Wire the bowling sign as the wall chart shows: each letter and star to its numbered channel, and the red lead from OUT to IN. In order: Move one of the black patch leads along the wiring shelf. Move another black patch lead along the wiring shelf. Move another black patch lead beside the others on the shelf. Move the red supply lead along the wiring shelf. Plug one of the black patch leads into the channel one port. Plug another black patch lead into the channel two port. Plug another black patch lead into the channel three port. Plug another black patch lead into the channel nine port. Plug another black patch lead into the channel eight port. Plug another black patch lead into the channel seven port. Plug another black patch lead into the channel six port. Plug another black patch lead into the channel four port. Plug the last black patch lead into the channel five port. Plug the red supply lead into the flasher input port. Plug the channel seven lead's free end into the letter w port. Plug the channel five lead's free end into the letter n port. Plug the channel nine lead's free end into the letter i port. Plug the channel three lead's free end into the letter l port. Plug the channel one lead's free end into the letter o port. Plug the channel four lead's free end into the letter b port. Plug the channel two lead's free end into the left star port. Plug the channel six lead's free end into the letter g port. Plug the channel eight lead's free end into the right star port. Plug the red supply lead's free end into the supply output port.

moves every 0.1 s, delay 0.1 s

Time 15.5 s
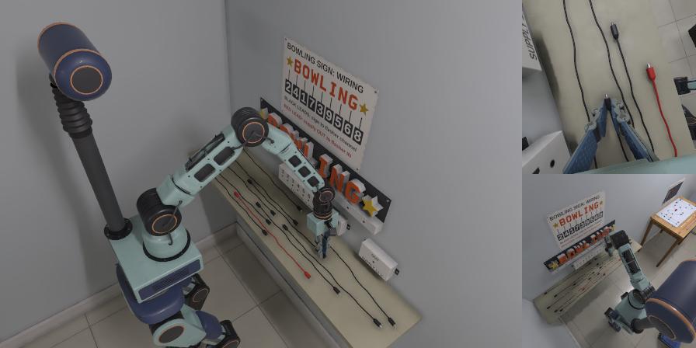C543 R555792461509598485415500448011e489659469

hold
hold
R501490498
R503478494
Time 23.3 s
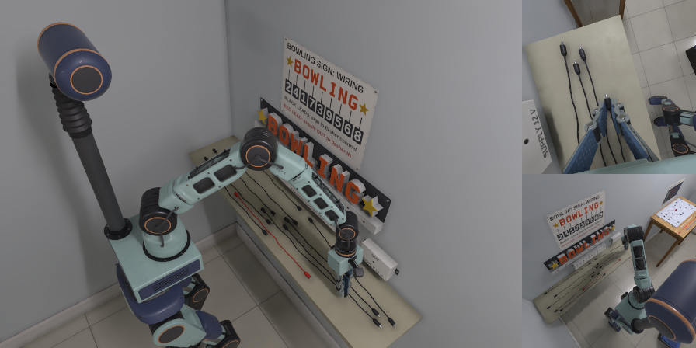C543 R568783415509598485417500445011e496658444

R525511459500499499500
R520515467500499499500
R514515478500499499500
R509514487
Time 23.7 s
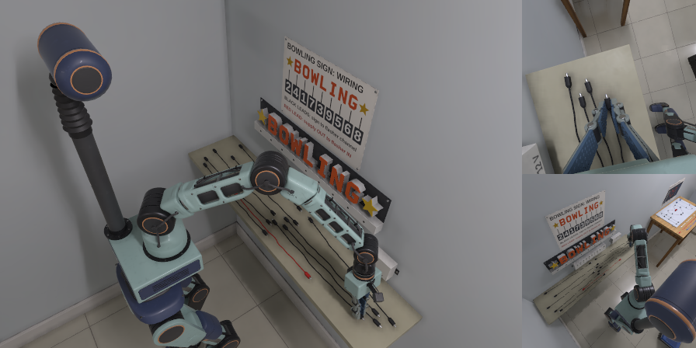C543 R578788399509599486417500444011e503668433

R504508494
R502503498
hold
hold
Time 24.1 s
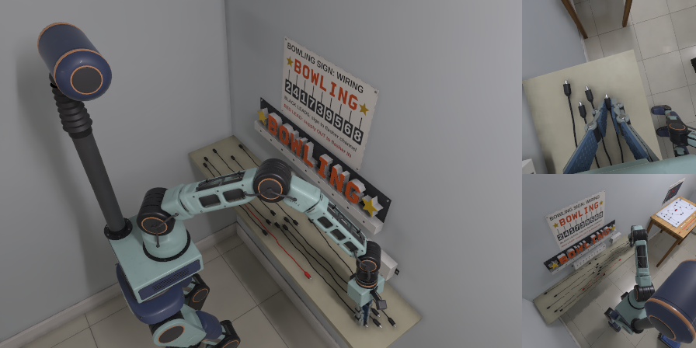C543 R580791397510598486417500444011e505673430

R499500500500500500514
R499500500500500500511
R500500500
hold
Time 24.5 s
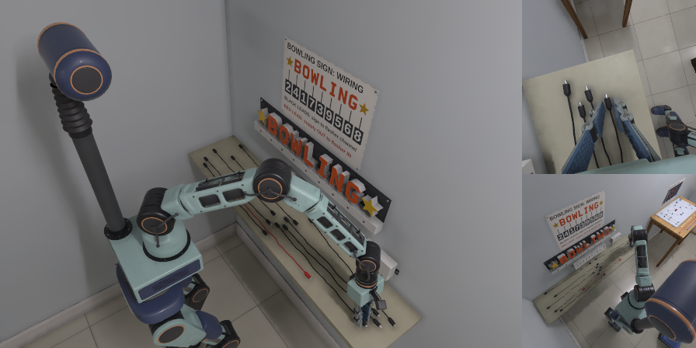C543 R580791397510598486417500444022e505672430

R500498500
R500489501
R498479503
R487474514
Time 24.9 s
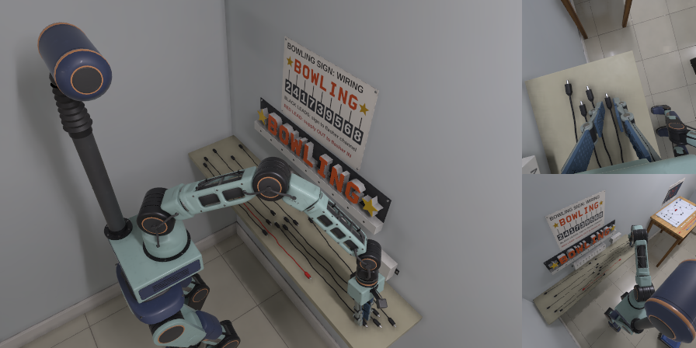C543 R579786397510598486417500444022e503669431

R475475527500501500500
R466478539500502500500
R460483544500502501500
R458488545500502501500
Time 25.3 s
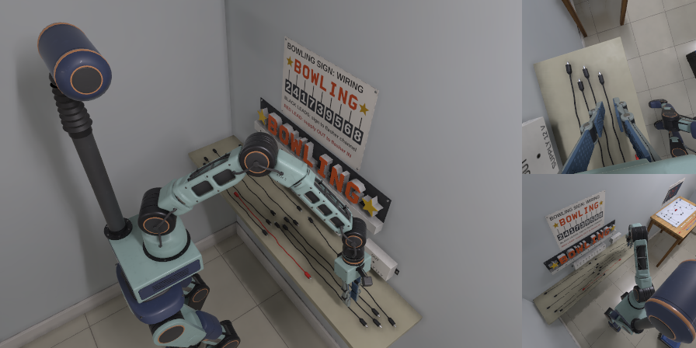C543 R568778410511598486417501445022e496657438

R457491547500502501500
R457496547500503501500
R457501547500503501500
R463507540
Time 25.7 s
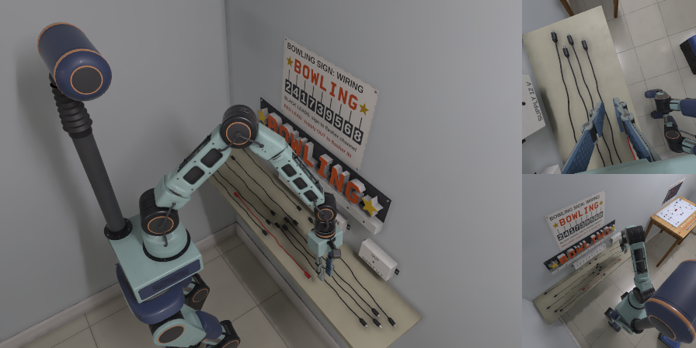C543 R549775430510598485415501448022e483645451

R471513531500501501500
R483518518
R492518508
R497512503
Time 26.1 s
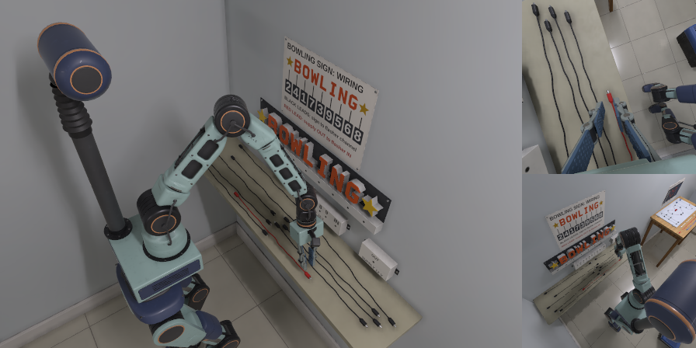C543 R538781442510598485414501449022e478643460

hold
hold
hold
R500505498500498500500
R500511497500496500500
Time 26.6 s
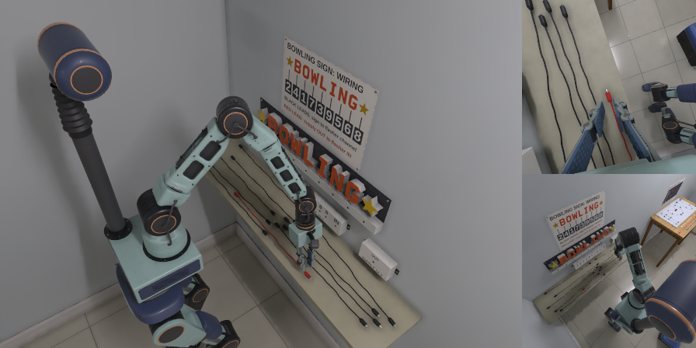C543 R538783442509598485414501449022e479644460

R500514497
R501513499500499500500
R501510499
R502508498
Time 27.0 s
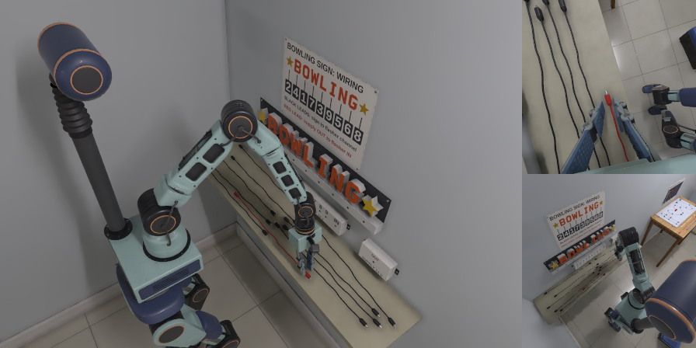C543 R538788441510598485416500446022e483647460

R501505498
hold
R500500500
hold
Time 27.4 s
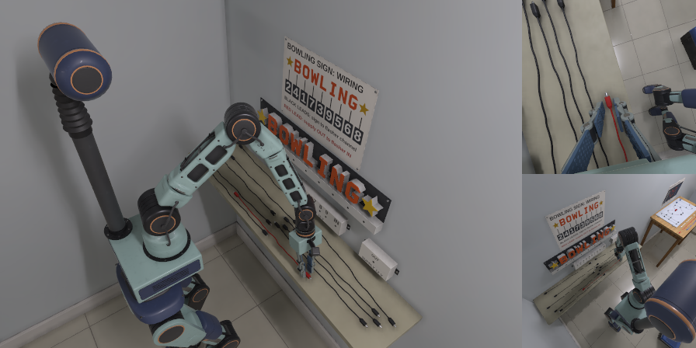C543 R538790441510598485416500446022e484649459

hold
R500502498
R501504497
R501505497
R501505497
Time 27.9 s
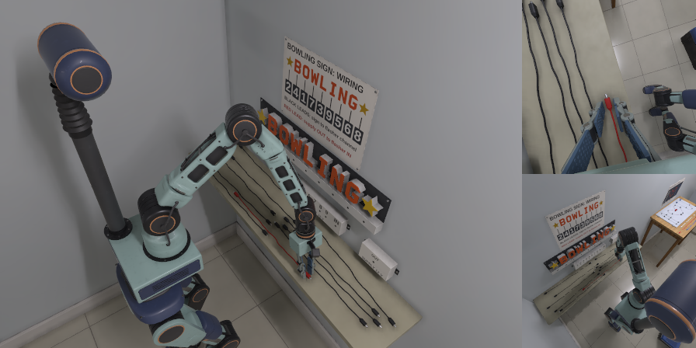C543 R539792440510598486416500446022e485649459

R500500500
hold
hold
hold
hold
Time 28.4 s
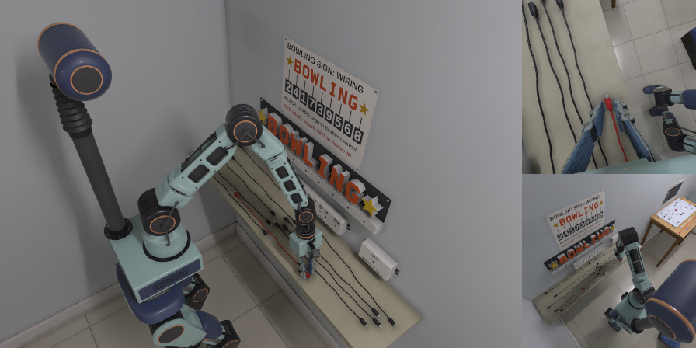C543 R539792440510598486416501446022e485649459

hold
R500500500500500500478
hold
hold
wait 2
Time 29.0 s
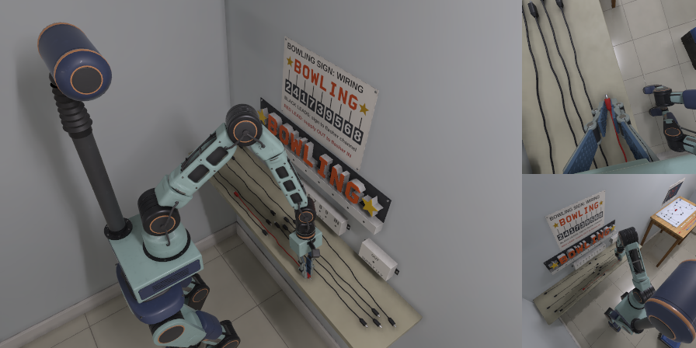C543 R539792440510598486416501446011e485649459

hold
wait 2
R501491498
R503481495
R511475485
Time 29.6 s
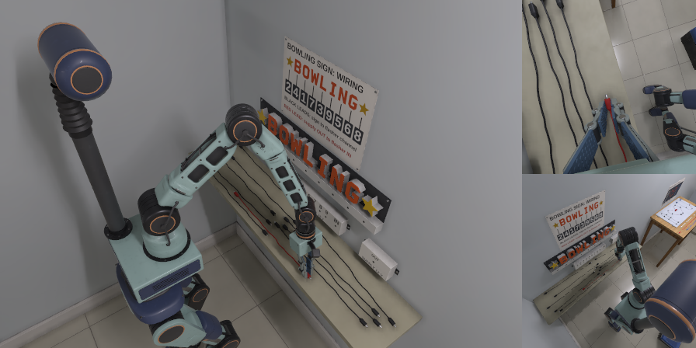C543 R539790439510598485416501446011e485649459

R520475473500499501500
R526479463
R530484457
R533491453500499499500
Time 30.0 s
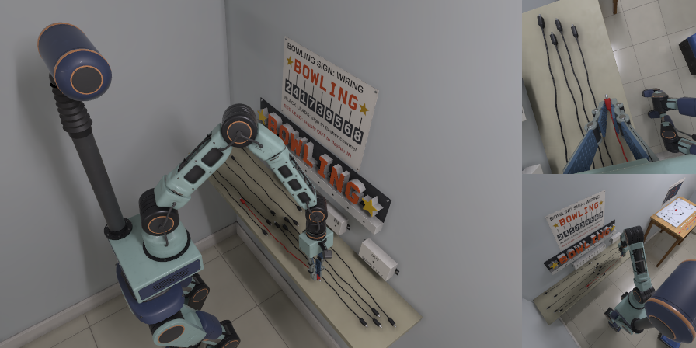C543 R547780429509599486416500445011e484645451

R534497452
R534504452
R533509453
R533514453499499499500
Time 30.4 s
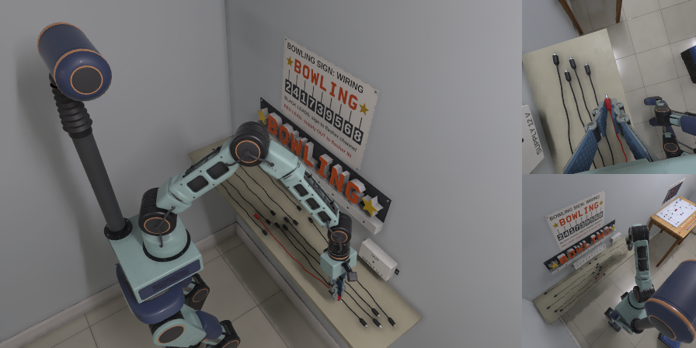C543 R561778408509599486417500445011e492652439

R531518455
R526519462500499499500
R521519470
R515517479
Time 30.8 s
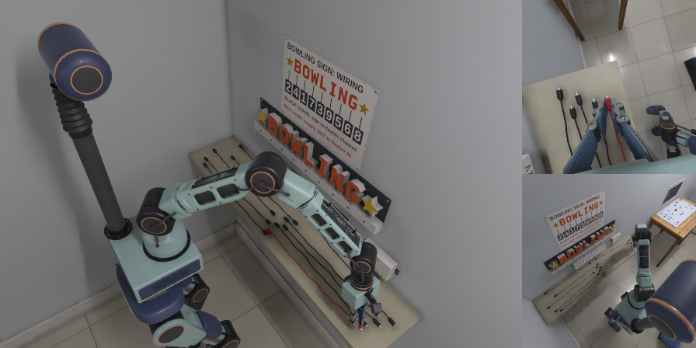C543 R575786387509599486418500443011e503670424

R509515487
R505508495
R501503499
hold
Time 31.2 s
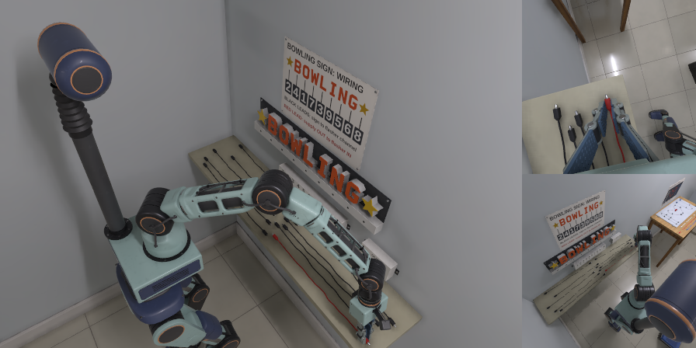C543 R579791382510599486418500443011e505675422

hold
R500499500500500500515
R500500500500500500511
R500500500
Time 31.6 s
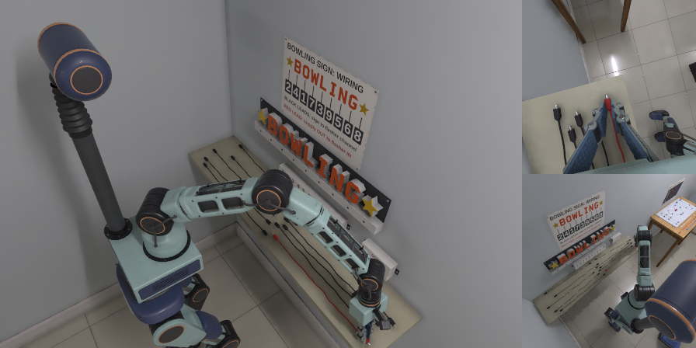C543 R579791382510598486418500443012e505675422

hold
R500498500
R500488501
R499478504500499500500
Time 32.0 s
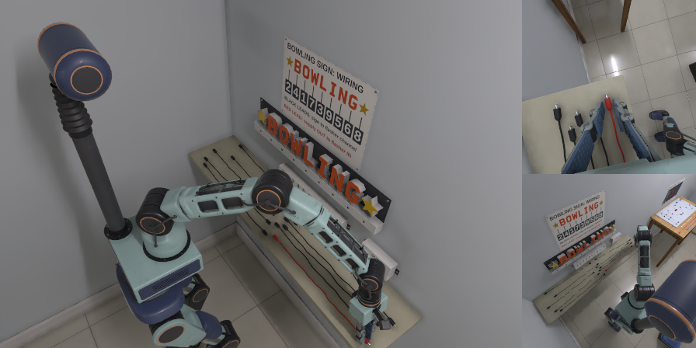C543 R579790382510598486418500443022e504673422

R492473518499495499500
R485474535497489498500
R479476548496484497500
R476478554496481497500
